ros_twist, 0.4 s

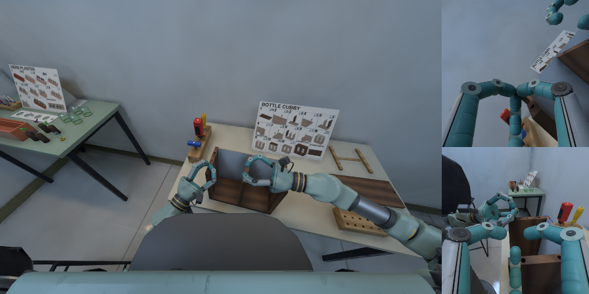R 369 -79 296, 32 93 -15, 79 -35 -49, 30, tips 0 -23 133, 20 11 133, -20 12 133. L 416 44 281, 76 -56 32, -45 -82 -35, 4, tips 0 11 132, 9 -4 131, -9 -4 132. Base. Head 0 49. Camera 101 -1 729, 66 0 -75, 0 -100 0

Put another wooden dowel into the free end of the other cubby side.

right_twist: {linear: {x: 0.000, y: 0.000, z: 0.000}, angular: {x: 0.00, y: 0.00, z: 0.00}}
right_gripper: {position: 0.030}
right_thumb: {thumb_x: 0.000, thumb_y: 0.000, thumb_z: 0.000}
right_index: {index_x: 0.000, index_y: 0.000, index_z: 0.000}
right_middle: {middle_x: 0.000, middle_y: 0.000, middle_z: 0.000}
left_twist: {linear: {x: -0.001, y: -0.001, z: -0.006}, angular: {x: 0.00, y: 0.00, z: 0.00}}
left_gripper: {position: 0.000}
left_thumb: {thumb_x: 0.000, thumb_y: 0.000, thumb_z: 0.000}
left_index: {index_x: 0.000, index_y: 0.000, index_z: 0.000}
left_middle: {middle_x: 0.000, middle_y: 0.000, middle_z: 0.000}
cmd_vel: {linear: {x: 0.000, y: 0.000}, angular: {z: 0.000}}
head: {pan: 0.00, tilt: 0.00}
